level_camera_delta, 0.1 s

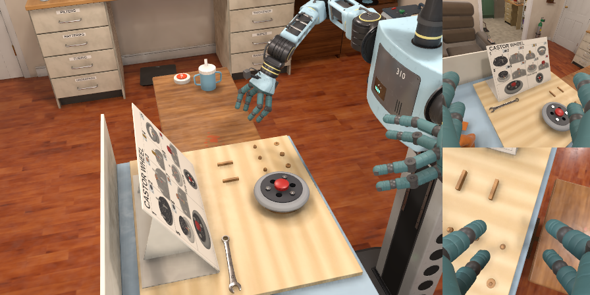R 53 797 1198, -47 84 -27, -50 1 87, 59, tips 18 -38 131, 19 38 131, -19 38 131, -19 -38 131. L 267 496 607, -88 28 38, 37 -11 92, 112, tips 19 66 131, 19 -66 131, -19 -66 131, -19 66 131. Base. Camera 942, -3 62 79, 100 4 0

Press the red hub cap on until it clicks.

done
